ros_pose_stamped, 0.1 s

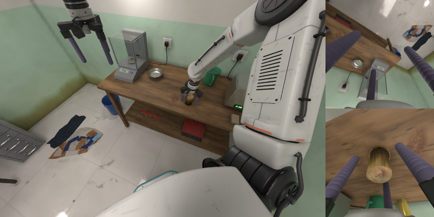R 545 -420 44, 3 -3 -100, 26 97 -2, 98. L 644 33 402, 0 0 -100, 0 100 0, 116. Camera 125 -31 634, 56 -24 -79, -39 -92 0
right_pose: {position: {x: 0.5454, y: -0.4202, z: 0.0440}, orientation: {x: 0.130, y: 0.991, z: -0.014, w: 0.017}}
right_gripper: {position: 0.0980}
left_pose: {position: {x: 0.6444, y: 0.0333, z: 0.4022}, orientation: {x: 0.000, y: -1.000, z: -0.001, w: 0.001}}
left_gripper: {position: 0.1160}

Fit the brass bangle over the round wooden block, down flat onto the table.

right_pose: {position: {x: 0.5449, y: -0.4203, z: 0.0849}, orientation: {x: 0.129, y: 0.991, z: -0.015, w: 0.015}}
left_pose: {position: {x: 0.6438, y: 0.0336, z: 0.4024}, orientation: {x: 0.000, y: -1.000, z: -0.001, w: 0.000}}
